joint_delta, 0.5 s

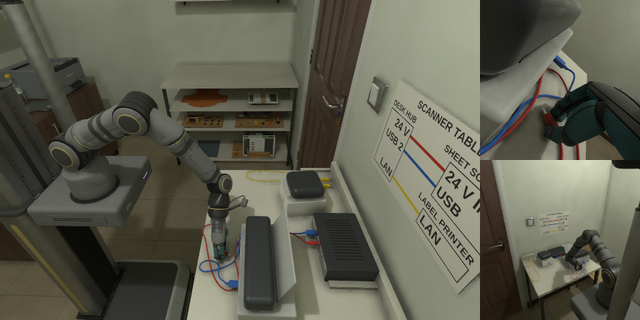R joints 11 54 11 96 113 -54 -32, 484 -129 793, 6 -5 -100, -13 -99 4, 17, tips 12 25 105, 20 54 106, 5 54 106. Torso joints 578. Base. Camera 573 -597 1494, -5 81 -59, 100 4 -2

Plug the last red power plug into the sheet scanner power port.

R493501495507488506519483t500506500i500492500m500494500
